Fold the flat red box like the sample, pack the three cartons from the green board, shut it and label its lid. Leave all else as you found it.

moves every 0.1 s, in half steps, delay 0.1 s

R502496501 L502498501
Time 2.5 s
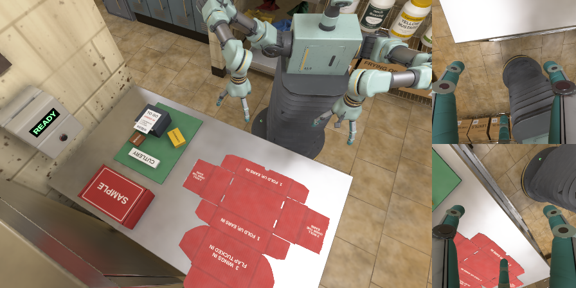C561 R508704408500600500599500488142t500418647i571541647m429541647e487635474 L602707379500600500401500512142t500582647i571459647m429459647e670655395

R502492501 L502492501
R502478501e502482493 L502478501e498482499
R503458503e503464495 L503458503e498464499
R503442503e503448495 L503444503e498450499
R503442503e501444496 L503442503e498446499
R503452503e498450492 L503452503e499454496
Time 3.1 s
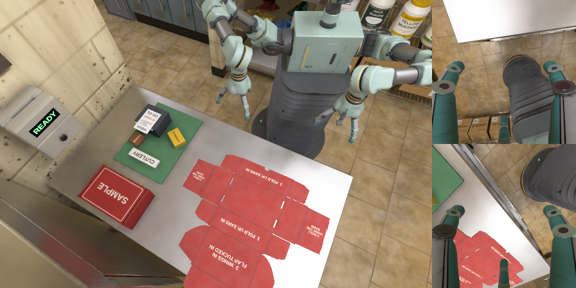C561 R508699408501600500599500488142t500418647i571541647m429541647e487630475 L602701379500600500401500512142t500582647i571459647m429459647e670650395

R502470501 L502470501
hold
hold
hold
hold
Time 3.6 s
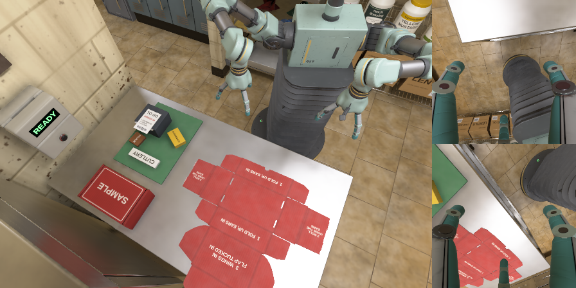C561 R508693408500600500599500488142t500418647i571541647m429541647e486624474 L602696379500600500401500512142t500582647i571459647m429459647e670644395

hold
hold
hold
R501496502
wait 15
Rt500507500i494496500m506496500 L510498499496490507500t500492500i493504500m507504500
Rt500512500i490494500m510494500 L522502496491478513500t500488500i489506500m511506500
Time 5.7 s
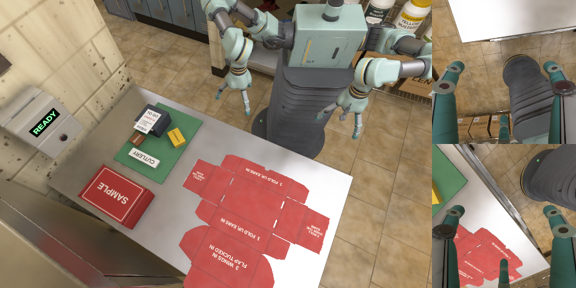C561 R508693408500600500599500488142t500418647i571541647m429541647e486624474 L602696379500600500401500512142t500582647i571459647m429459647e670644395

Rt500511500i490494500m510494500 L539506489488460524500t500489500i490506500m510506500
R505496503t500509499i491495499m509495499 L551510484486448533500t500491500i491505500m509505500
Rt500506500i491495500m509495500 L559510480486440539500t500494500i490506500m510506500
Rt500505500i490495500m510495500 L561512479487436543500t500495500i490506500m510506500
Rt500506500i490494500m510494500 L559512480490436546500t500495500i491505500m509505500
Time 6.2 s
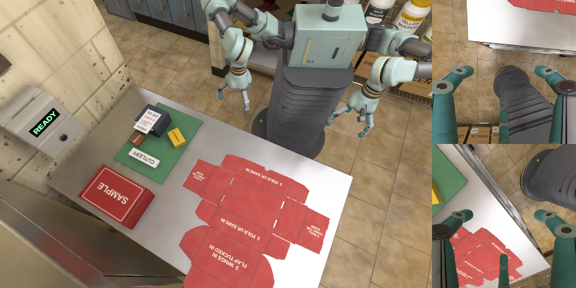C561 R508693408501600500599500488114t500434647i556532647m444532647e487624474 L608697376485598491402484486114t500566647i556468647m444468647e685651395

Rt500507500i490494500m510494500 L559512480493438548500t500493500i490506500m510506500
Rt500508500i490494500m510494500 L559512480497440551500t500492500i490506500m510506500
Rt500508500i496498500m504498500 L559512480500442552500t500492500i496502500m504502500
Rt500508500i496498500m504498500 L559514480503442555500t500492500i496502500m504502500
Rt500508500 L559514480505444557500t500491500
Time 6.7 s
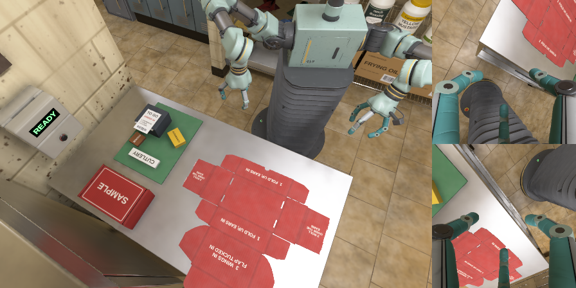C561 R508693408501600500599499488086t500444647i542524647m458524647e486624474 L619700370460588475428453449086t500556647i542476647m458476647e709667400

Rt500499500i496498500m504498500 L559514480510448557500t500501499i496502499m504502499
Rt500511499i482489496m518489496 L557514480512452557500t500489498i482511496m518511496
Rt500502500i497498500m503498500 L549512482512460551500t500498500i497502500m503502500
Rt500514498i488493497m512493497 L540508487509468541500t500486499i489507498m511507498
Rt500499500i509505501m491505501 L525504493505480526500t500501501i509495502m491495502
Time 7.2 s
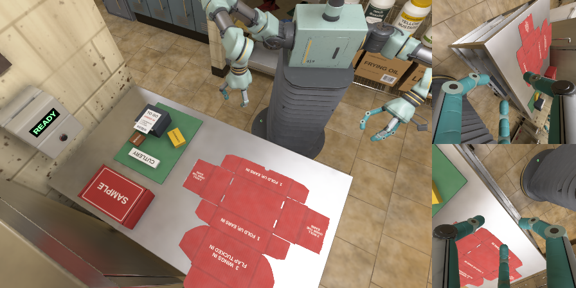C561 R509693408500600500599500488062t500455646i531518645m469518645e486624474 L630703365440570462474438426061t500545646i531482645m469482645e727684413

Li508495501m492495501
hold
hold
hold
hold
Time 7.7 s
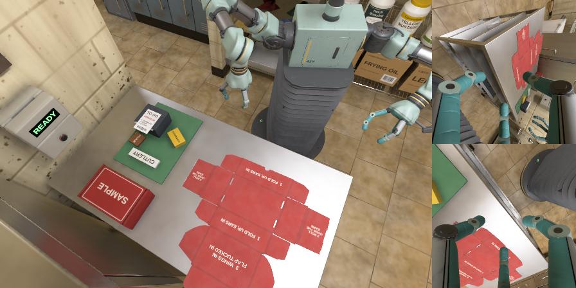C561 R509693408500600500599500488075t500454646i539523646m461523646e486624474 L633703364436565458487437423075t500546647i539477647m461477647e731688417

hold
hold
R501496504 L499494504
hold
hold
R501496504
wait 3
R497498503498500501500
R489496505
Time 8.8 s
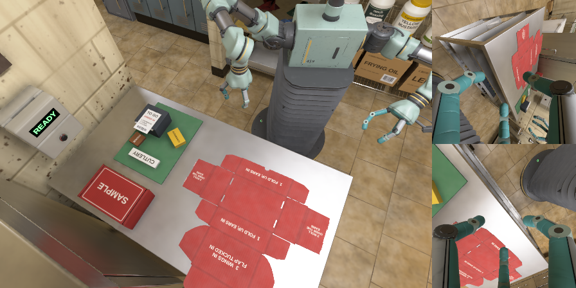C561 R509692408500600500599500488075t500454646i540523646m460523646e487624475 L633703364436565458487437423075t500546647i540477647m460477647e731688417

R481496507496500499500
R474496511493500498500
R466496514491502496500e482512532
R461498515489502497500e480514539
R453498517487500497500e477520546
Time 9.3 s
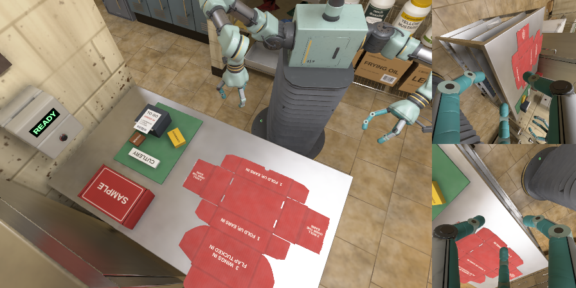C561 R505692409501600497599498488075t500454646i540523646m460523646e484626479 L633703364436565458487437423075t500546647i540477647m460477647e731688417

R449502518484500496500e473528551
R446506521482498495500e470536556
R446510521482498495500
R446516521480496495500
R450522520479494493500e462562556
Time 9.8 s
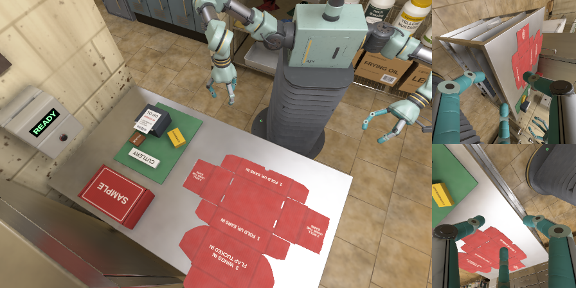C561 R495693412505599486599494489075t500454646i540523646m460523646e479632490 L633703364436565458487437423075t500546647i540477647m460477647e731688417

R455528517477492492500e461570554
R460534513477488492500
R469540507475486492500
R481546497475482492500
R492550488475478492500e466598518
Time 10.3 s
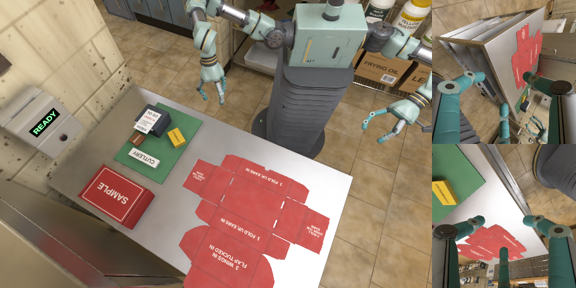C561 R486699415511595470599487497075t500454646i540523646m460523646e471647502 L633703364436565458487437423075t500546647i540477647m460477647e731688417

R506550476473474493500e467604507
R519550466472470495500e469606492
R534546457472466495500e473602476
R548542449470462498500e476598467
R561534442469460500500e480592452
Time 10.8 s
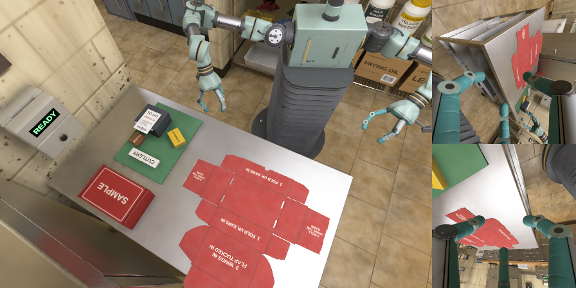C561 R487710409523587456597484518075t500454646i540523646m460523646e464667504 L633703364436565458487437423075t500546647i540477647m460477647e731688417

R572528436468456505500e483582440
R583518433467454507500
R591510431465452510500
R600500433466450512500
R605494436464450514500e501548408
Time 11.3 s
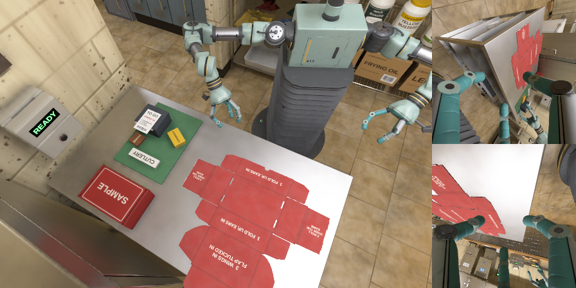C561 R501715395536577447587494549075t500454646i540523646m460523646e461683493 L633703364436565458487437423075t500546647i540477647m460477647e731688417

R606486441466450518500e504522410
R605480446464450520500e509496414 Le501500498
R606474454465452522500e509486414
R601472459467454522500e512482418
R597472467467456524500e515478421
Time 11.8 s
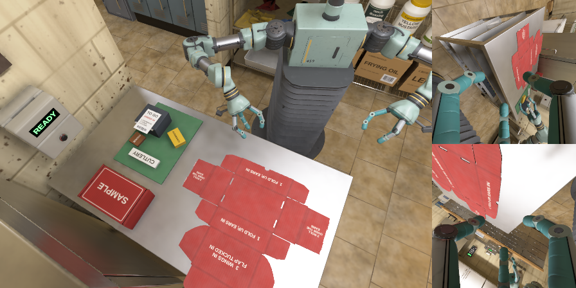C561 R522713382546569444563519575075t500454646i540523646m460523646e462688476 L633703364436565458487437423075t500546647i540477647m460477647e731687417

R590470473469458523500e519472426 Le499496498
R583472479472462525500e519466434
R574474483473466524500e519466441
R567476488475468522500e520466447
R559476490477470521500e520464453
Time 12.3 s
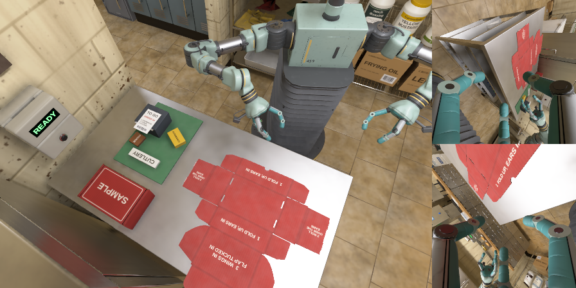C561 R541708376551565444534544583075t500454646i540523646m460523646e465682461 L633703364436565458487437423075t500546647i540477647m460477647e731687417

R550480494481474520500e516466462
R543482496482478517500e518468466
R535484499485482514500e515470473
R527488499489486511500e513478478
R519490501492490508500e508482485
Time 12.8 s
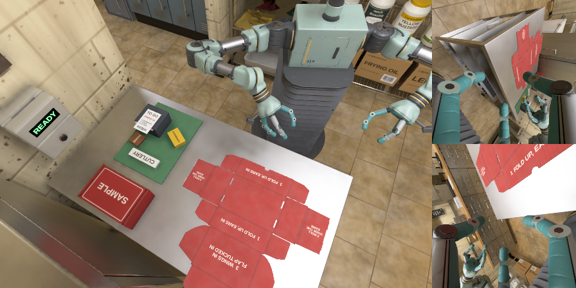C561 R551704374552565445512559580075t500454646i540523646m460523646e469675454 L633703364436565458487437423075t500546647i540477647m460477647e731687417

R513494501493494506500e506488490
hold
hold
hold
hold
